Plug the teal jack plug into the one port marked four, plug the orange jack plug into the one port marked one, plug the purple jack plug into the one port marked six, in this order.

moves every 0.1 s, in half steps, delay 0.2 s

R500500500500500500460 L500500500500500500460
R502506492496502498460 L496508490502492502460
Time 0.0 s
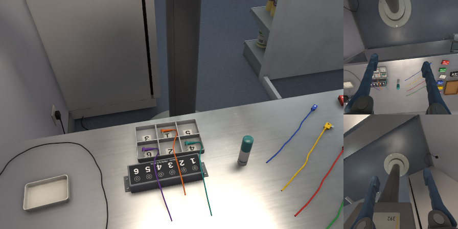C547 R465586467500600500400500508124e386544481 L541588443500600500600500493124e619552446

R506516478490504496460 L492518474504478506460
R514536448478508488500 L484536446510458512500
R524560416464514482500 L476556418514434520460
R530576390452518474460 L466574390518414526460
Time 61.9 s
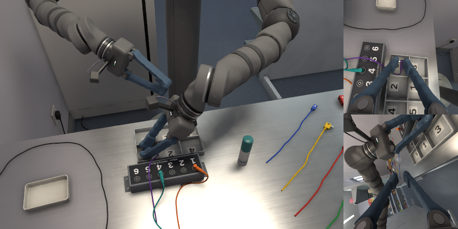C547 R495629398583539461464592515014e387607488 L480655365439579492486500599013e573606434

L498506508
L498510506
L500512504
hold
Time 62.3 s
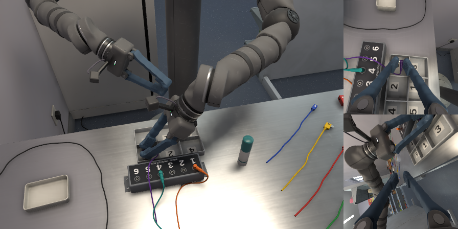C547 R495629398583539461464592515014e387607488 L480655365439579492486500599013e573606434

hold
L500506500502500500494
L500506500502500500494
L500506500500500500494
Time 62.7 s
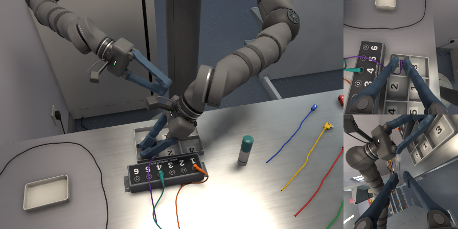C547 R495629398583539461464592515014e387607488 L480656365439579491486500599013e573606435

hold
hold
hold
hold
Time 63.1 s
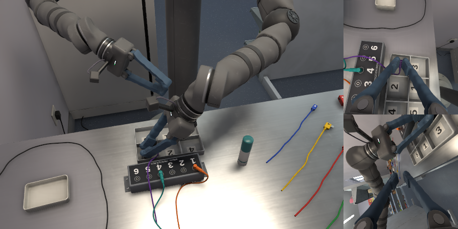C547 R495629398583539461464592515014e387607488 L480656365439579491486500599006e573606435

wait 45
L500496500
L500486500
L502470500
L502450500
L504430500
L502416502e510466488
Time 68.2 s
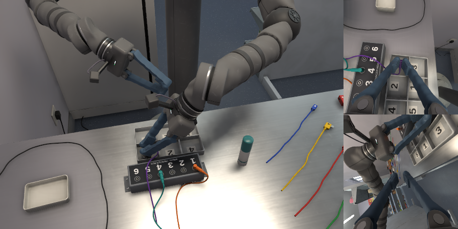C547 R495629398583539461464592515014e387607488 L480653365439579491486500599006e574606434

L504406502e510462486
L504402502
L510400502
L518406506
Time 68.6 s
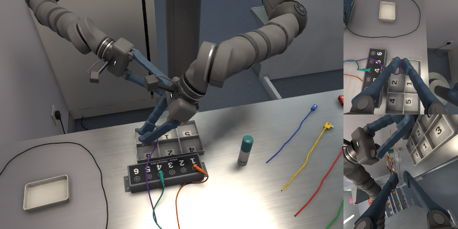C547 R495629398583539461464592515014e387607488 L480640366439579491486500599006e576600433

L542426516
L570450524500502500500
L604476536
R500500500 L628492544502504500500
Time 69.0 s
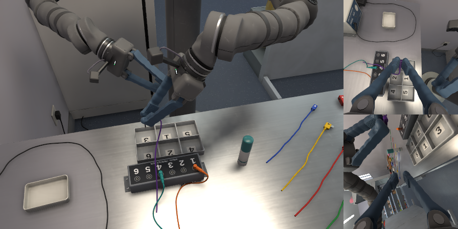C547 R495629398583539461464592515014e387607488 L485625367439579491486501599006e580593431

L642504550e624512554
L644506550
L632514546
L612524540
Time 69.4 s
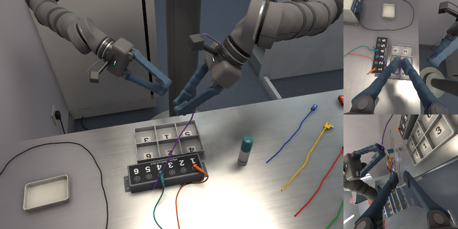C547 R495629398583539461464592515014e387607488 L505624373439579492487501599006e598593436

L578550528502502500500
L546574516
L520592508
L510598504
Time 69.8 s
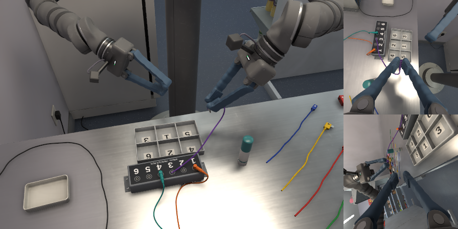C547 R495629398583539461464592515014e387607488 L523629379439579492488500599006e614595446

L504600502
L500600502
L500588500
L500568500
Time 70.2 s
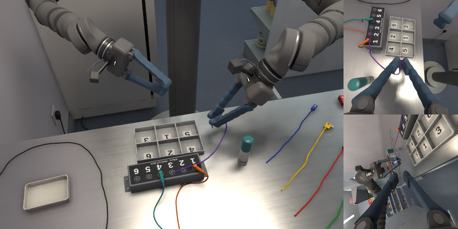C547 R495629398583539461464592515014e387607488 L524647380439579493488500599006e615603450

L502544500
L500526500
L500514500
hold
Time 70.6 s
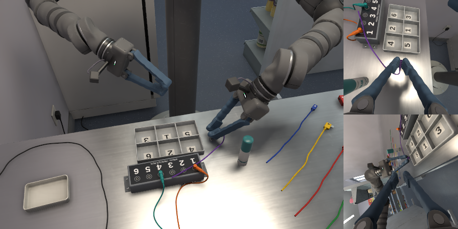C547 R495629398583539461464592515014e387607488 L524655380439579493488500599006e614606451

hold
hold
hold
L500500500500500500511
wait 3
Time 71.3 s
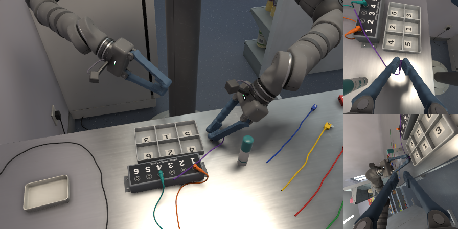C547 R495629398583539461464592515014e387607488 L524657380439579493488500599006e614607451

hold
hold
L500498500500500498500
L500498500500500496500
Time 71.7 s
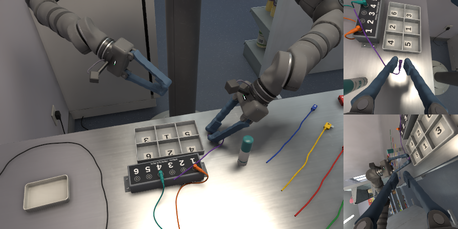C547 R495629398583539461464592515014e387607488 L524657380439579493488500599017e614607451

L502492500502500484500
L504484502506500462500
L508480502508500440500
L516484502510500426500
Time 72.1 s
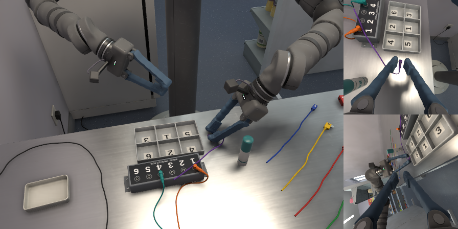C547 R495629398583539461464592515014e387607488 L525656380443582493488500599017e613604449

L522490502510500420500
L526494500510498418500
L526494500510498422500
L524492500508498430500e392436446
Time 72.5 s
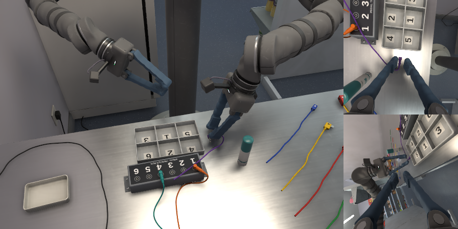C547 R495629398583539461464592515014e387607488 L526654381473596498489499599017e604594440

L518492500506498446500
L512494500
L506496500502500484500
hold
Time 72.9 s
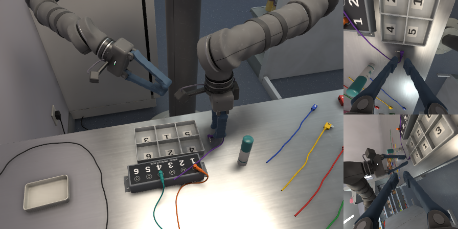C547 R495629398583539461464592515014e387607488 L530653381512599502488500599017e588584430

hold
hold
L500510500
L498518500500498498500
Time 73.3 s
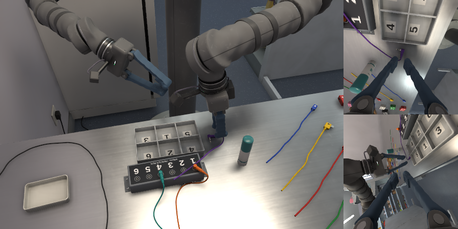C547 R495629398583539461464592515014e387607488 L531653381519598502488500599017e585582429

L498526502
L498528500
L500526500
L500520500
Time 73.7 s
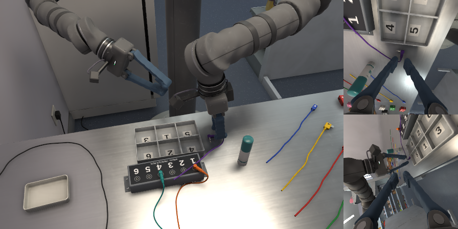C547 R495629398583539461464592515014e387607488 L530655381519598503487500599017e584583429

L500512500
hold
hold
hold
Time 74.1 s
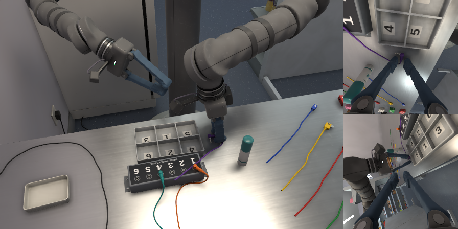C547 R495629398583539461464592514014e387607488 L530658381520598503487500599017e583584429

hold
hold
hold
hold
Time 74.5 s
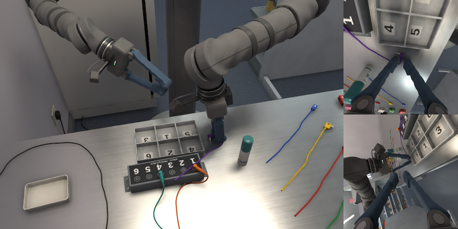C547 R495629398583539461464592515014e387607488 L530658381519598503487500599017e583584429

hold
hold
L500508500500500500483
hold
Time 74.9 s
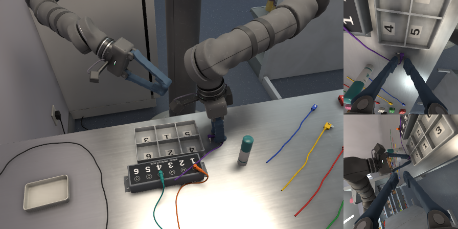C547 R495629398583539461464592515014e387607488 L530658381519598503487500599017e583584429

hold
hold
hold
hold
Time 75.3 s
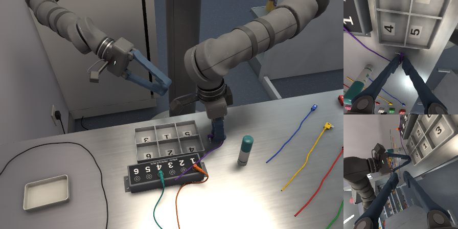C547 R495629398583539461464592515014e387607488 L530658381519598503487500599006e583585429

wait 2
L500498500
R502500498 L500486498500502502500
R508498488 L496462490496508508500
R520496474 L492436478492518518500
R540494450 L486414462488530530500
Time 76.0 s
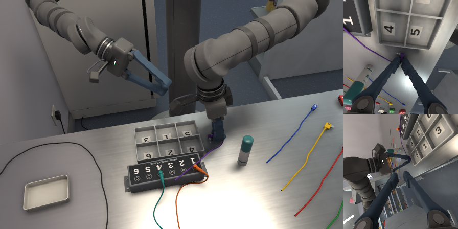C547 R495629397583539461464592515014e387607488 L530658381519598503487500599005e584584429

R558494428 L482404450486538540500
R570496418500502500500 L482412450486538540500
R574500420 L486430460488530532500
R572510436 L492458476492518520500
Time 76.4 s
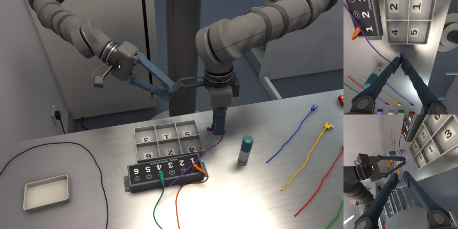C547 R500629391584539461464592515014e394607482 L528646376505600496501504600005e590580430

R564516452 L496480488494510510500
R550518468
R534514480
R520510490
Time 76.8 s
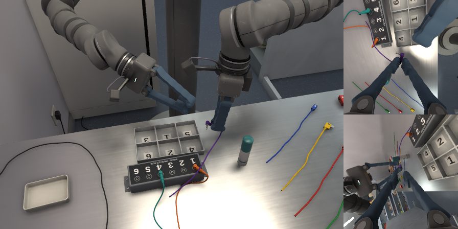C547 R511630379584539461464592515014e408606472 L526637370490599491513511599005e595578432

hold
hold
hold
hold
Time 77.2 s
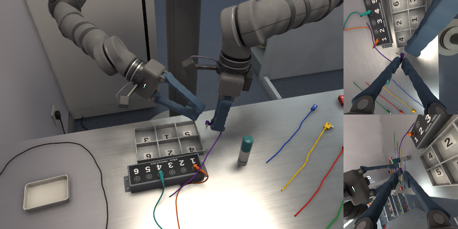C547 R516631376583539460464592515014e413607470 L526637370489599490514511598005e596579432

R508504494498492496500
R516510488498486494500
R524514486496484494500
R526512488496488494500
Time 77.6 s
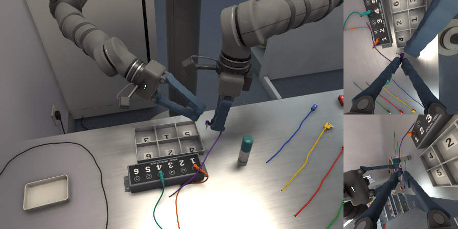C547 R517632376584538462465593514014e413607470 L526637370490599490514511598005e596579432

R524510490
R520508492
R514504496500498500500
hold
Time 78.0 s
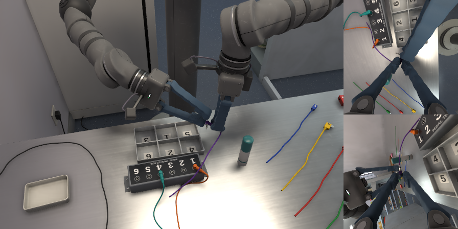C547 R521634374588534467467594510014e421609468 L526637370490599490514511598005e595579432

hold
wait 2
R500502498500502498500
R502502498
hold
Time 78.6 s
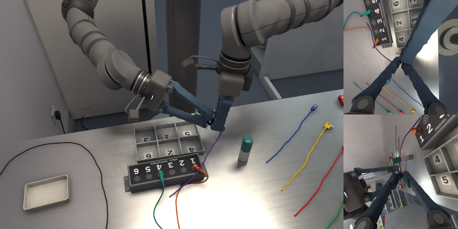C547 R522634374588535467467594510014e423609467 L526637370490599490514511598005e596579432

hold
hold
R500500500502500500486
hold
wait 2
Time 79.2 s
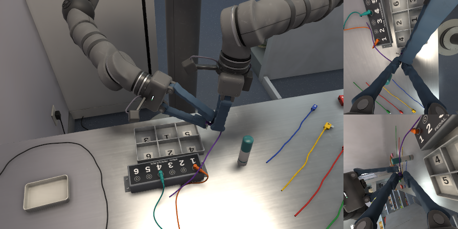C547 R522635373588534467468594510014e423610468 L526637370490599490514511598005e596579432

R500500500
hold
hold
hold
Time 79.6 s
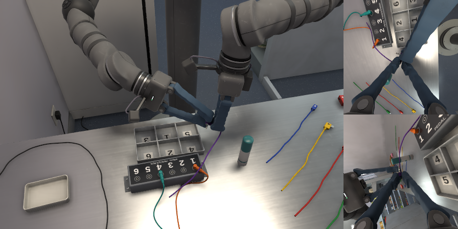C547 R522635373588534467468594511007e424610468 L526637370489599490514511598005e596579432

L500500500500500500514
hold
hold
hold
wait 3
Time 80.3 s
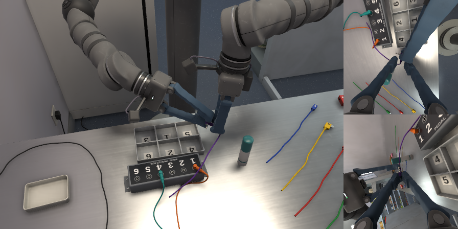C547 R522635373588534467468594511007e424610468 L526637370489599490514511598020e596579432

hold
R496500502 L504492502e502504500
R492498504 L508482502
R484498506 L522462502
R480494506500500498500 L538444500
R476486496506506494500 L562424498
R472470482512514486500 L578414498
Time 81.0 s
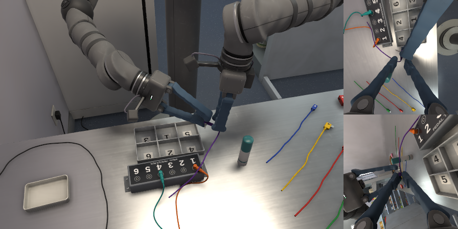C547 R521634374588534467468594511007e422610468 L528634371489599490514511598020e597578432

R470446460526526474500 L576422498
R466424440538538462500 L560440500
R462416426544544456500 L534466500
R458418418546546452500
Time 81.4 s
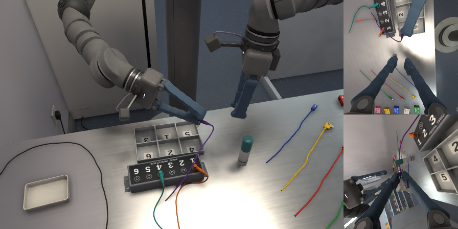C547 R516629371588529462478595522007e419610469 L540620370489599490514512598020e605570436

R450438414548546450500
R440458408548546446500 L502498500
R430478404550548444500
R424490402550548442500
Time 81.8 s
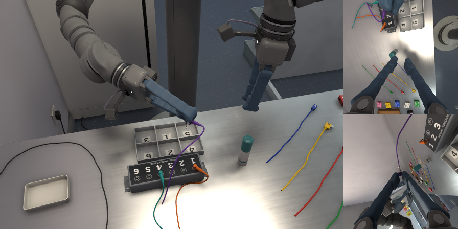C547 R509616357582518446512587548007e420608468 L543617370489599490514511598020e606568436

R420496400552548442500
R418502402552546444500
R424514416550544446500
R430534434548540448500
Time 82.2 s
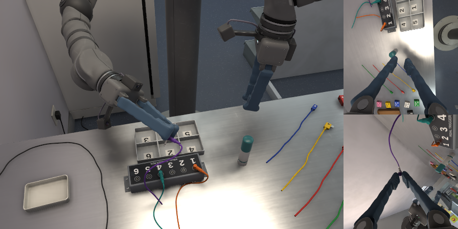C547 R498614343572511432547564561007e423608467 L543617370489599490514511598020e606568436

R442568466548534448500
R450596496546528450500
R460606526538516460500
R468596542526504472500
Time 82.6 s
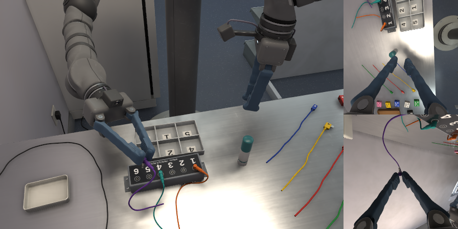C547 R486618332559512420575528560007e427606465 L543617370489599490514511598020e606568436

R478576544514496486500
R484558538506492494500
R492542526
R496530514
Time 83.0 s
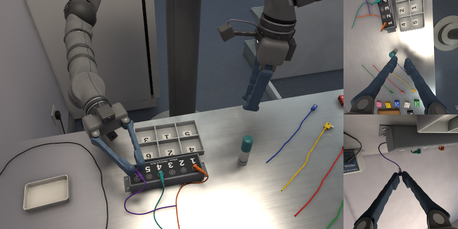C547 R480634337557515419582502558007e423614470 L543617370489599490514511598020e606568436

hold
hold
hold
hold
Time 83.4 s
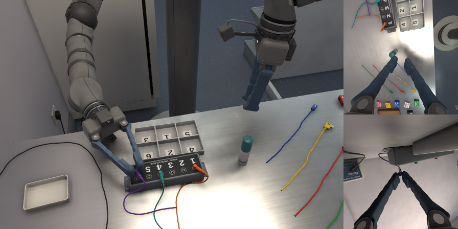C547 R479640340559515421580501560007e423618473 L543617370489599490514511598020e606568436

R502502498
R502504498
R500504498
R500506498502500500500
R500506498
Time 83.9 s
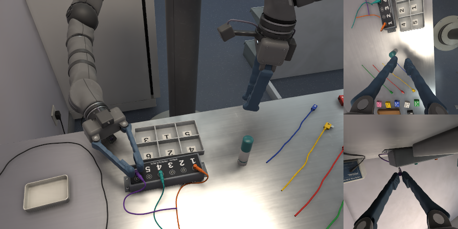C547 R479641340559515421580502560007e424618473 L543617370489599490514511598020e606568436

R500506498
R500508498
R498508500
R500508500
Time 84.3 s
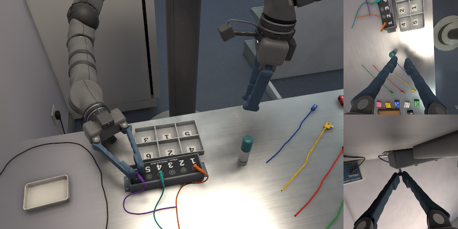C547 R479642340559516421580501560007e424618472 L543617370489599490514511598020e606568436

R500510500
R500512500
hold
hold
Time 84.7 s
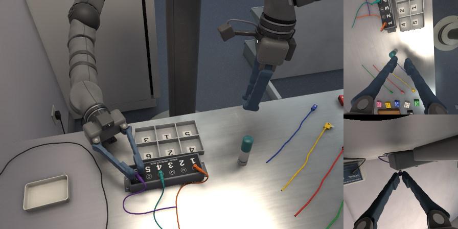C547 R479642340559515421580501560007e425618472 L543617370489599490514511598020e606568436

R500508500
hold
hold
hold
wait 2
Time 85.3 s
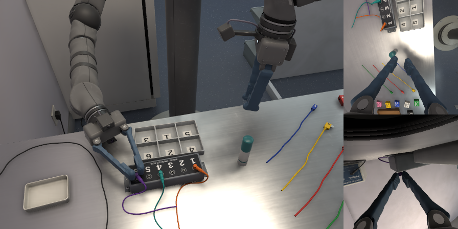C547 R479643340559515421580501560007e426618472 L543617370489599490514511598020e606568436

R498510500
R498512500
R498518502
R498522502
R500520500
R500524500
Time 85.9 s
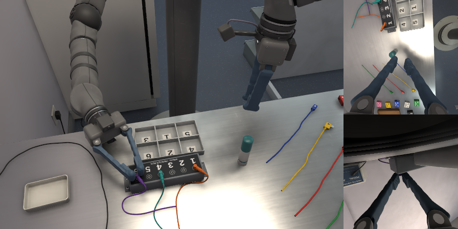C547 R479644340559515421580501560007e426619472 L543617370489599490514511598020e606568436

R498526502
R498528502
hold
hold
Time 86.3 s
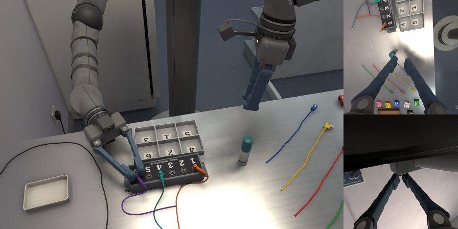C547 R479645340559514421580501560007e427619472 L543617370489599490514511598020e606568436

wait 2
R500514500
R500508500
R500504500
R500498500
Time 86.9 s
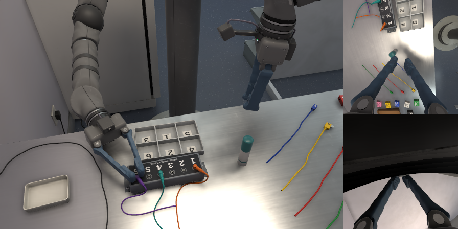C547 R479646340559514421580501560007e428619472 L543617370489599490514511598020e606568436

hold
hold
hold
hold
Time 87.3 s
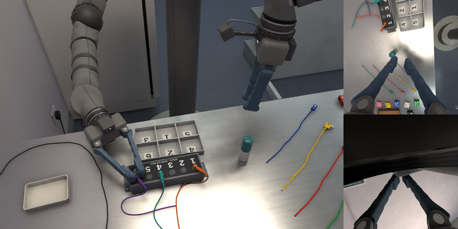C547 R479646340559516421580501560007e427619472 L543617370489599490514511598020e606568436

R500498500500500500510
R500498500500500500507
hold
hold
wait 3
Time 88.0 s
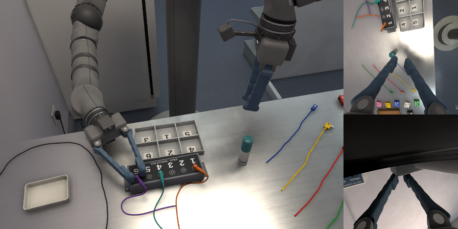C547 R479645340559515421580501560014e427619472 L543617370489599490514511598020e606568436

hold
R496494502500500500522
R492484508
R484462518
R476438530
R466412544
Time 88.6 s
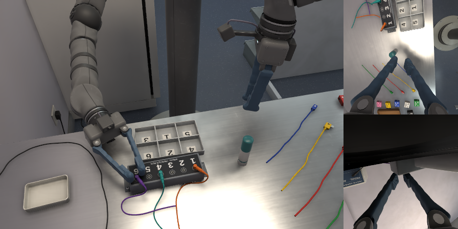C547 R478645340559516421580501560014e425619473 L543617370489599490514511598020e606568436

R460398556
R464408552
R474432542
R486460526
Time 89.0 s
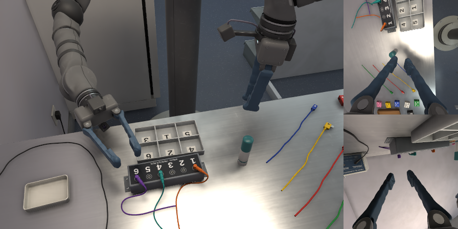C547 R473632346558516420581502559036e408614477 L543617370489599490514511598020e606568436

hold
hold
hold
hold
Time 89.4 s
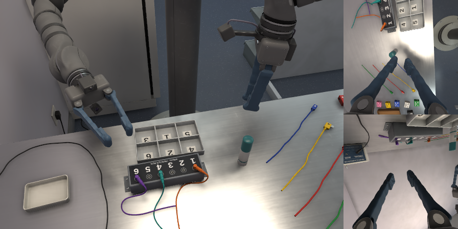C547 R470623351559516421580501560036e397605479 L543617370489599490514511598020e606568436

hold
hold
hold
hold
